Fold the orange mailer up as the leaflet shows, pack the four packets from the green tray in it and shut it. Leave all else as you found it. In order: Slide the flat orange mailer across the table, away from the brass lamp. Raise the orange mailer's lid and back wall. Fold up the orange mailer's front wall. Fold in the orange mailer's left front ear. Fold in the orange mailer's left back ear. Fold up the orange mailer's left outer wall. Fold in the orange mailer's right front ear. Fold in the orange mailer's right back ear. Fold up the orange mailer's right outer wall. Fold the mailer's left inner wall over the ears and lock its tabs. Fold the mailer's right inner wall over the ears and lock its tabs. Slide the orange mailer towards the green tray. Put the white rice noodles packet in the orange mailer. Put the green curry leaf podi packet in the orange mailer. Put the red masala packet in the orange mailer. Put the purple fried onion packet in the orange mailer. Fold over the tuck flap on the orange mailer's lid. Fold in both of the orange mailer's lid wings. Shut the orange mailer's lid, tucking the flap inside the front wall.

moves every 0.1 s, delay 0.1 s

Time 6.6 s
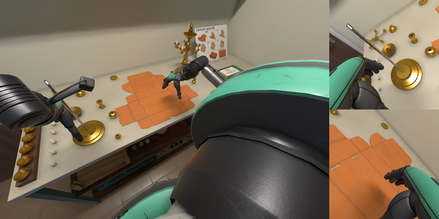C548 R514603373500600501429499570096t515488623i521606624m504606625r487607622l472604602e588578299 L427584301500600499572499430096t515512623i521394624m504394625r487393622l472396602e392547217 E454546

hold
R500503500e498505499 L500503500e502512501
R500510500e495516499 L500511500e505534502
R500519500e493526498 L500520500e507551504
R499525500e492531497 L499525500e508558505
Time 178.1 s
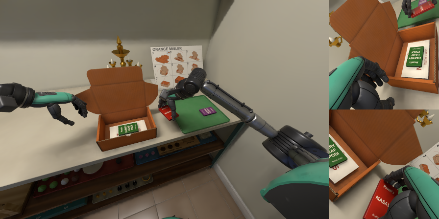C541 R500588347500600500446500584085t515497625i521599626m504597626r487597622l473593608e583573298 L419583327514599503445511417031t515476624i521430625m504430625r488429622l472427609e399584238 E481533

R445500485500509500500
R445500485501509500500e446504515
R445500486501508500500
R446501486501508500500
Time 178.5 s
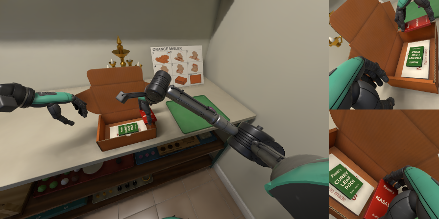C541 R476589341500600500459500591085t515497625i521599626m504597626r487597622l473593608e560576304 L419583327514599503445511417031t515476624i521430625m504430625r488429622l472427609e400584238 E481533

R450501486500508500500
R469500491
R489499497
Rt499517501i499495501m500493500r501496500
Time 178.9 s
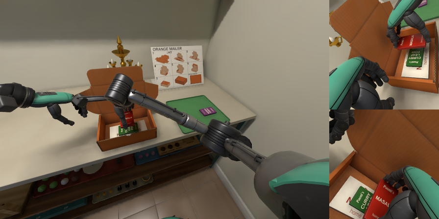C541 R459589337501600500468500595085t515497625i521599626m504597626r487597622l473593608e545576305 L419583327514599503445511417031t515476624i521430625m504430625r488429622l472427609e400584238 E481533

hold
hold
hold
R499513503
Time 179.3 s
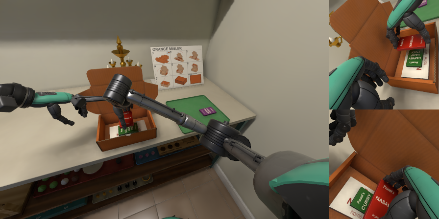C541 R459589337500600500467500594085t515497625i521598627m504597626r488596621l473593608e545576305 L419583327514599503445511417031t515476624i521430625m504430625r488429622l472427609e400584238 E481533

R498526506
R499532505
R500529502e507508495
R501524500e507506496
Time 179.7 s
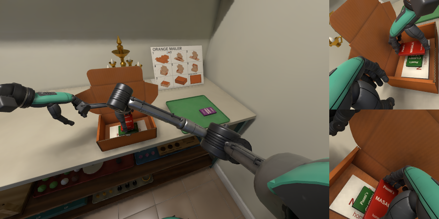C541 R458600339500600499467501594085t515497625i521598627m504597626r488596621l473594608e547579302 L419583327514599503445511417031t515476624i521430625m504430625r488429622l472427609e400584238 E481533

R501516500e504505497
R500508499
R500502499
hold
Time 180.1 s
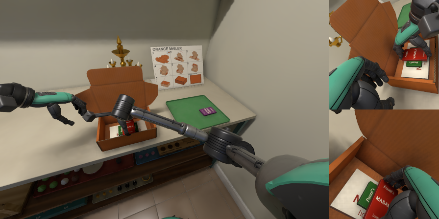C541 R458605339500600500467500595086t515497625i521598627m504597626r488596621l473594608e548581302 L419583327514599503445511417031t515476624i521430625m504430625r488429622l472427609e400584238 E481533

R500501500500500500500
Rt500514502i500498501m500495500
Rt500505501i500499500m500499500r500499500l500501500
Rt500499500i500501500m500501500r500501500
Rt500499500i500501500m500501500r500501500
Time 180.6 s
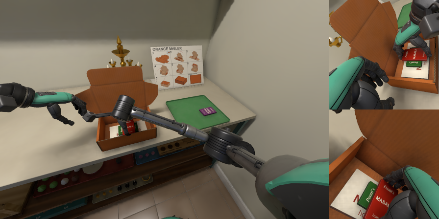C541 R458605339500600500467499595087t515496625i521599626m503598625r488597621l472594607e548581302 L419583327514599503445511417031t515476624i521430625m504430625r488429622l472427609e400584238 E481533

Rt500498500i500501500m500502500r500502500l500502499
Rt500498500m500503500r500503500l500503499
Rt500494499i500501500m500507500r500507500l500506497
Ri500503499r500508500l500508496
Rt500496499i500504499m501505500l499507496
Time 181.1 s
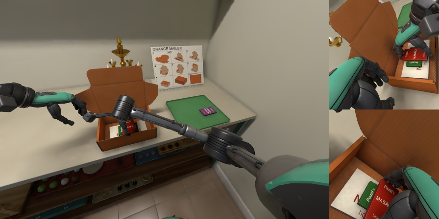C541 R458606339500600500467500595096t515490624i521600626m503603626r488602621l473598605e548581302 L419583327514599503445511417031t515476624i521430625m504430625r488429622l472427609e400584238 E481533

Ri500505499
hold
hold
R500496500
